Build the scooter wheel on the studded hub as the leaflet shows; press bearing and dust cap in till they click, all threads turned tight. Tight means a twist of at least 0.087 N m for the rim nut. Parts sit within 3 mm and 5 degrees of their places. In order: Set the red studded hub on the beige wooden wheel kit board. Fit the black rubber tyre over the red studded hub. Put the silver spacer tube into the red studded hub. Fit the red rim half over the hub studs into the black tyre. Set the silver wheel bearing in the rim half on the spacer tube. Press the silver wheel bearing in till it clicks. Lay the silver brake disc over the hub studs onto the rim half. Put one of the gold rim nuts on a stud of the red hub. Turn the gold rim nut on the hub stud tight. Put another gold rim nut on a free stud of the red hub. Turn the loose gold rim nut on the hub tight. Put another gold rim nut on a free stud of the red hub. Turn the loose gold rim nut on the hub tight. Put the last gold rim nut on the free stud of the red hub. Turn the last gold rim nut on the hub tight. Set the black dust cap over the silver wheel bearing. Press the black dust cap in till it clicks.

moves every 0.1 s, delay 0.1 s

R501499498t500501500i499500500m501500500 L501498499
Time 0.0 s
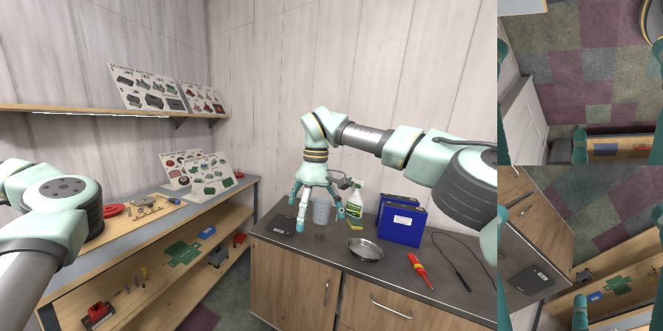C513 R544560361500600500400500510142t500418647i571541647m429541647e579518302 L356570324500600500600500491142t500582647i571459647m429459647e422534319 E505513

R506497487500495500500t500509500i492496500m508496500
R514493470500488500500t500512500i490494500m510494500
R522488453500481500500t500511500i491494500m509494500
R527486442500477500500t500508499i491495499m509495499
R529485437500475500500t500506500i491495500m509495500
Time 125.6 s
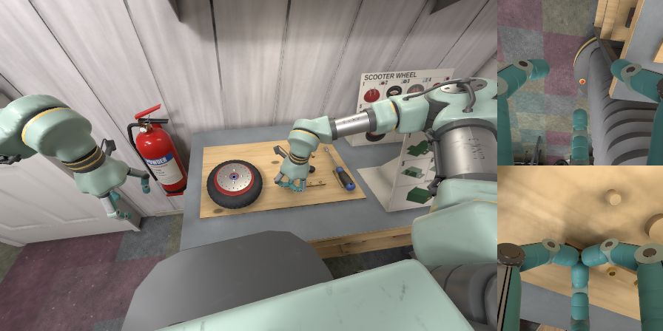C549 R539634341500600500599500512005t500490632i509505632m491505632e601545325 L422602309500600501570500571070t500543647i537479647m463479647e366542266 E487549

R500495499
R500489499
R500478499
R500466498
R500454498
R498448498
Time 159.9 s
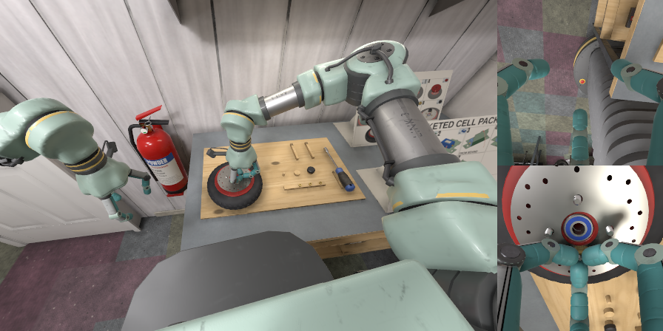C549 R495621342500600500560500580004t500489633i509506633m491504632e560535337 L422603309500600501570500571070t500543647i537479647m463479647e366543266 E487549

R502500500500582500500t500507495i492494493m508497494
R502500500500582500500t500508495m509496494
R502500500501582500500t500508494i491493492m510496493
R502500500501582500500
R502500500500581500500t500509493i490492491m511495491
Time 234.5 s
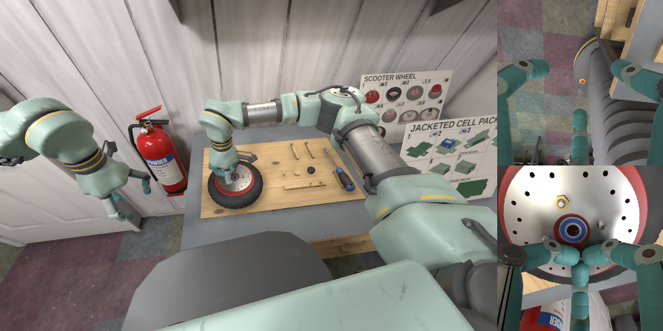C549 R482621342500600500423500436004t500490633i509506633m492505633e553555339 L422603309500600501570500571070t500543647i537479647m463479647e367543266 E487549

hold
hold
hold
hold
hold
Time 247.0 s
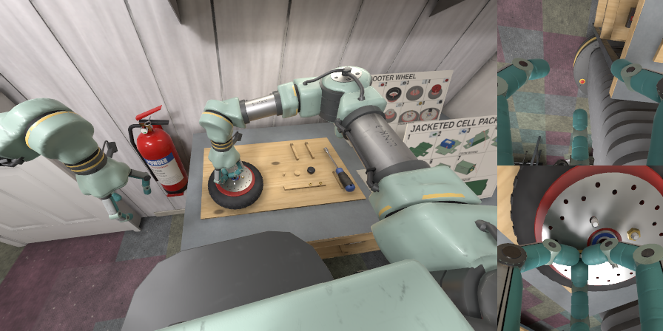C549 R482621342500600500546500411004t500490633i509505633m491505633e551545339 L422603309500600501570500571070t500543647i537479647m463479647e366543266 E487549

R501499499500574500500
R502499498500574500500
R502499498500575500500
R502499498500571500500
R502499498500554500500
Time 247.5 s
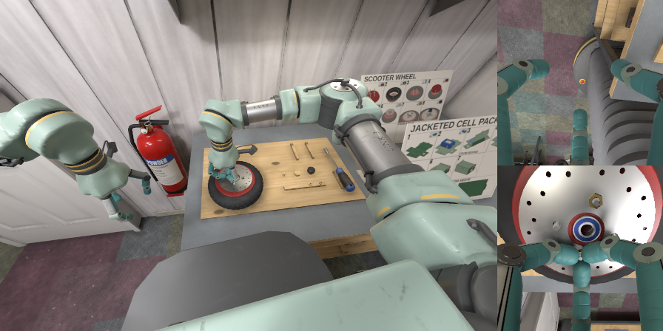C549 R482621342500600500455500411005t500490634i511504634m492507634e552551339 L422603309500600500570500571070t500543647i537479647m463479647e366543266 E487549

hold
Ri471489472m523481471
hold
hold
Ri471491472m522480471
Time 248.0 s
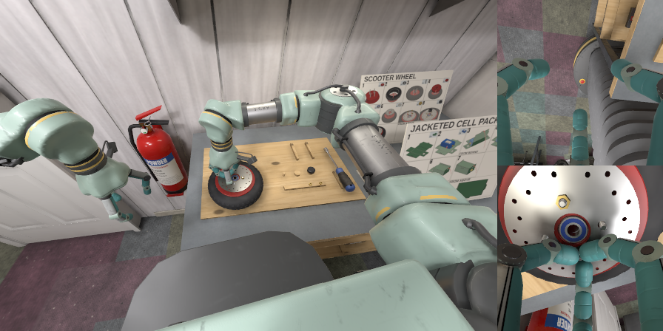C549 R482621342500600500425500433005t500490633i512502633m493508633e552554339 L422603309500600501570500571070t500543647i537479647m463479647e366543266 E487549

Rt500516487i478491480m518483479
Rt500506496i491497494m507493494
Rt500499500i501500500m499500500
Rt500498500i502501500m498501500
Rt500496500i503502500m497502500
Rt500495500i505503500m496503500
Rt500493500i505505500m492503500
Rt500495499i503505499m493501499
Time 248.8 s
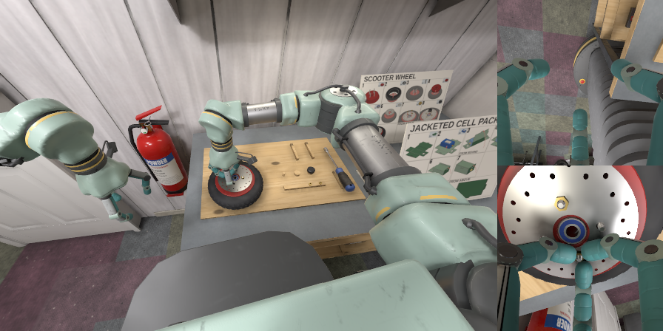C549 R482621342500600500425500433012t500486634i514503633m491510634e552554339 L422603309500600501570500571070t500543647i537479647m463479647e366543266 E487549

Rt500496499i501504499m495499499
Rt500499500i500503500
hold
Rt500501500
R501498499
R501491499
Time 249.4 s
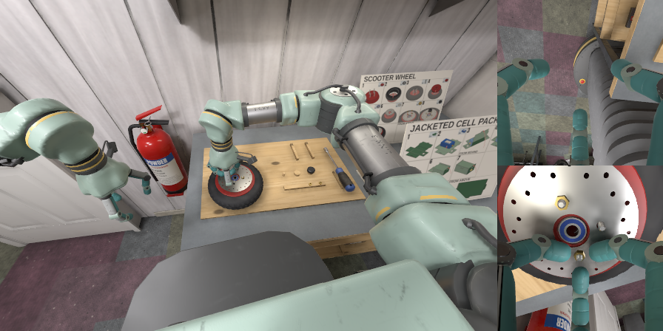C549 R482621342500600500426500433021t500481633i516509633m484510633e552554339 L422603309500600501570500571070t500543647i537479647m463479647e366543266 E487549

R501483499
R501476499
R501475499
R501480499
hold
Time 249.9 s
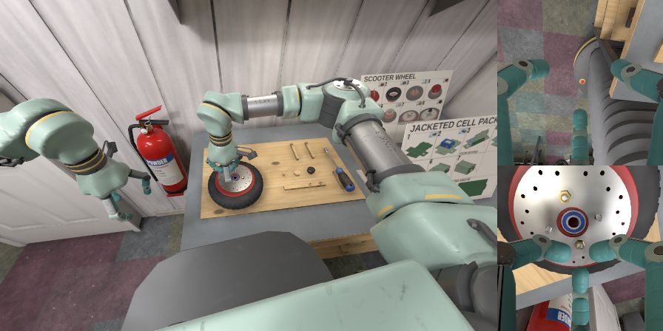C549 R482614342500600500426500433021t500482633i516509633m484510633e552550339 L422603309500600501570500571070t500543647i537479647m463479647e366543266 E487549

hold
hold
hold
R520495502
R535493505500497500500
R537492506500478500500
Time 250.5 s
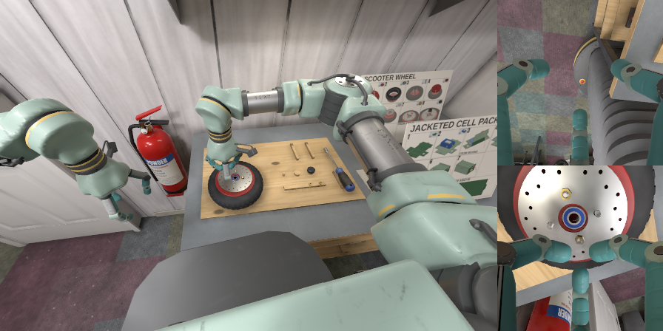C549 R483613342500600500426500433021t500482633i516509633m484510633e553549339 L422603309500600500570500571070t500543647i537479647m463479647e366543266 E487549

R526495504500455500500
R512497501500436500500
R508498500500429500500
R523498503500440500500
R545499508500456500500
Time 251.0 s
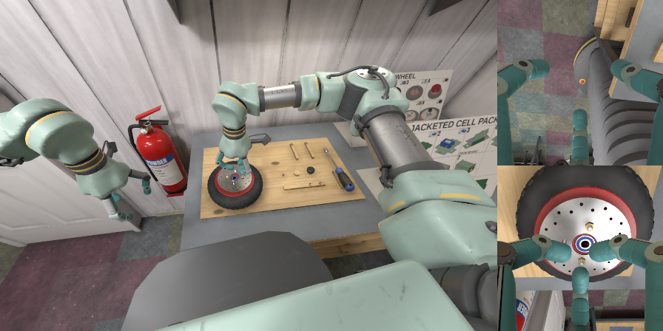C549 R492612344500600500469500405021t500482633i516509633m484510633e561544338 L422603309500600501570500571070t500543647i537479647m463479647e366543266 E487549

R564499511500470500500
R574499511500477501500
R578499507500480500500
R577499504500481500500
R577499500500482500500
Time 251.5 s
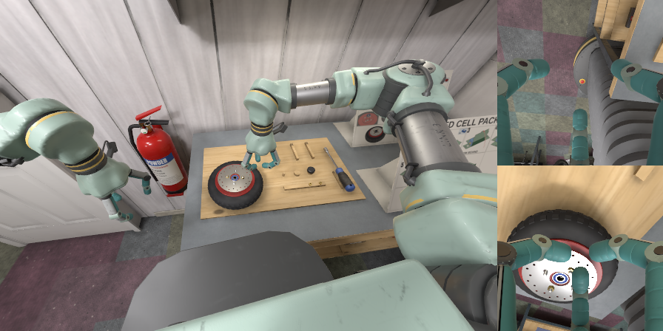C549 R512611348500600500515500401021t500482633i516509633m484510633e581541334 L422603309500600500570500571070t500543647i537479647m463479647e366543266 E487549

R577499496500482500500
R578499491500482500500
R577500488500481500500
R573504487500481500500
R564510487500481499500
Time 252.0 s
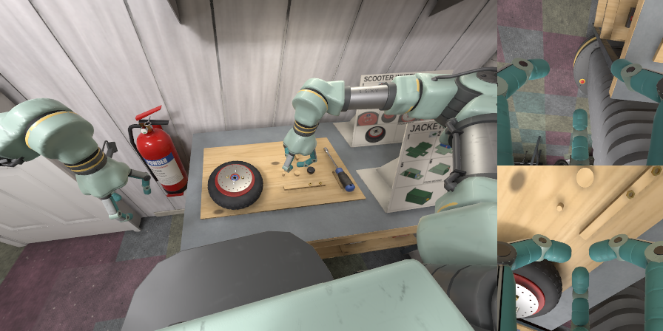C549 R541612347499600500538501407021t500482633i516509633m484510633e606540321 L422603309500600501570500571070t500543647i537479647m463479647e366543266 E487549

R546522490500482499500
R528533493500483499500
R513530497500487500500
hold
R502508499
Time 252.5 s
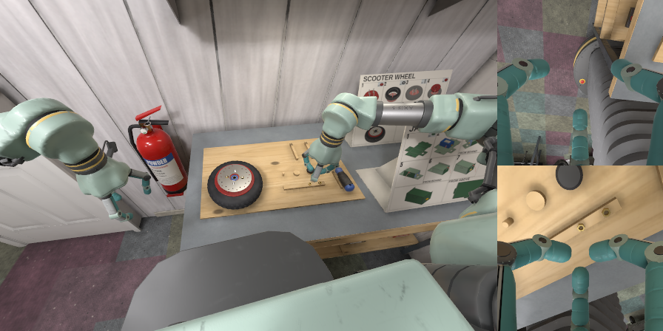C549 R558621344499600500559500419021t500482633i516509633m484510633e619545311 L422603309500600500570500571070t500543647i537479647m463479647e366543267 E487549

hold
hold
hold
hold
hold
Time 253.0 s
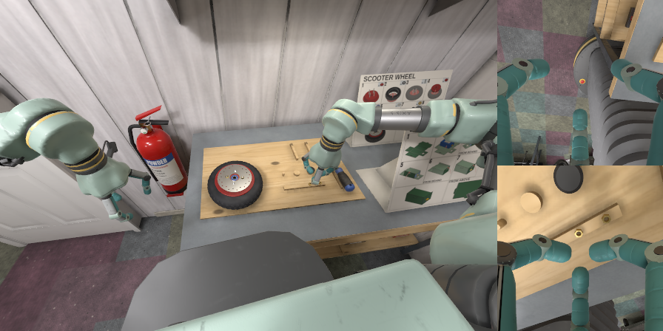C549 R559622344499600500560501420021t500482633i516509633m484510633e619545310 L422603309500600500570500571070t500543647i537479647m463479647e366543266 E487549

R499498499
R498498499
hold
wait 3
R500510500500499499500
R500521500
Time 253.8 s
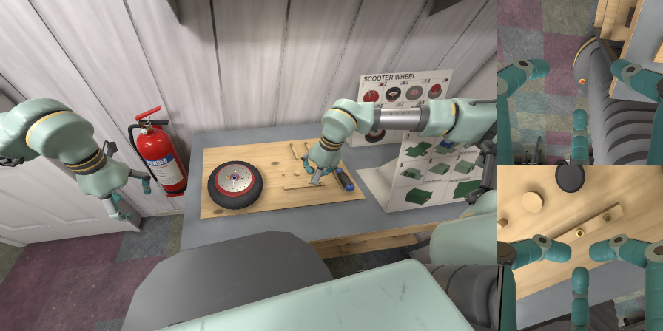C549 R558622344499600500560501420021t500482633i516509633m484510633e619545311 L422603309500600500570500571070t500543647i537479647m463479647e366543266 E487549

R500530500
R500533500500499499500
R500529499
R500522499
R500513499
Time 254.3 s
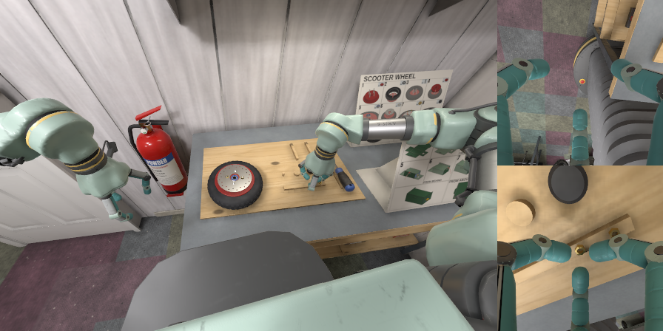C549 R558633344501600500561499421021t500482633i516509633m484510633e617550313 L422603309500600500570500571070t500543647i537479647m463479647e366543266 E487549

hold
hold
hold
hold
Rt500504500i496498500m503498500
Rt500505500i495498500m504497500
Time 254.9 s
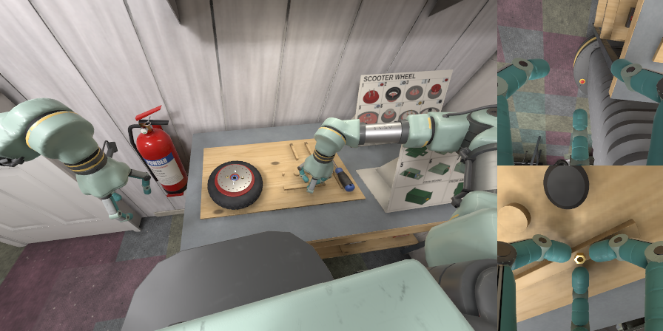C549 R558635344501600500561500421020t500483633i516509633m484509633e616551313 L422603309500600500570500571070t500543647i537479647m463479647e366543266 E487549

Ri495498500m504497500
Rt500504500i495497500m504497500
Rt500504500i495497500m504498500
Rt500504500i495497500m504498500
Rt500505500i495497500m505498500
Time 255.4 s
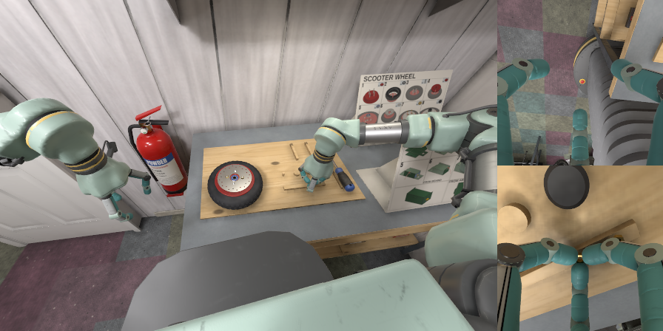C549 R558635344501600500561500421006t500489633i509505634m490506633e616551313 L422603309500600500570500571070t500543647i537479647m463479647e366543266 E487549

Rt500501499i497498498m502499498
Rt500502497i495497495m505497496
Rt500502497m505497495
Rm504498497
Ri496498497
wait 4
R500495499
R500489499
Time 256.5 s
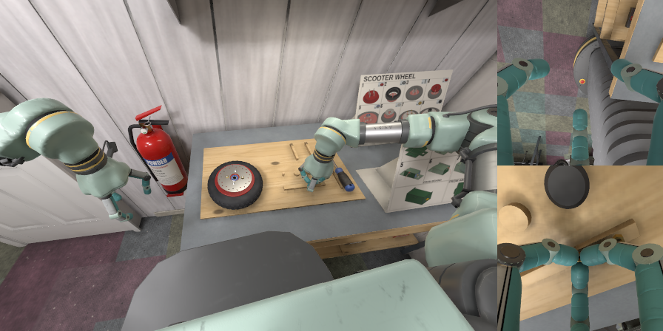C549 R558635344501600500561500421004t500489632i508504633m490505632e616551313 L422603309500600500570500571070t500543647i537479647m463479647e366543266 E487549

R500476499
R500463499
R499451499
R497446499e502473496
R487449502
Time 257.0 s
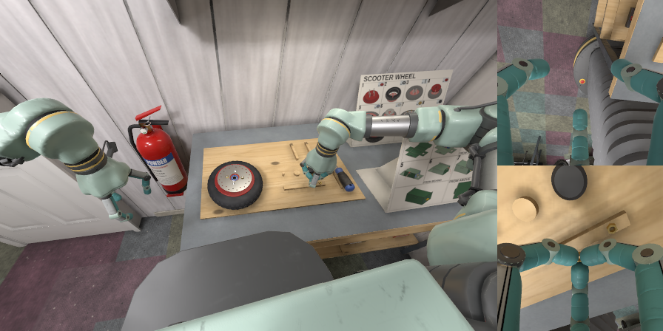C549 R558627344501600500561500421004t500489632i508504633m490505632e618548312 L422603309500600500570500571070t500543647i537479647m463479647e366543266 E487549

R478458504500496500500
R478472504500477500500
R485484503500455500500
R493493501500436500500
R498497499500426500500
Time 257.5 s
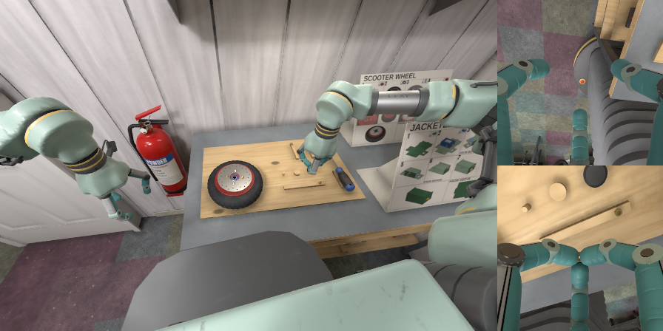C549 R553612346501600500573500432004t500489632i508504633m490505632e614539314 L422603309500600500570500571070t500543647i537479647m463479647e366543266 E487549

R500498499500422500500
R497499500500424500500e492487504
R479499504500437500500m504497497
R458499510500453500500
R439498513500467500500
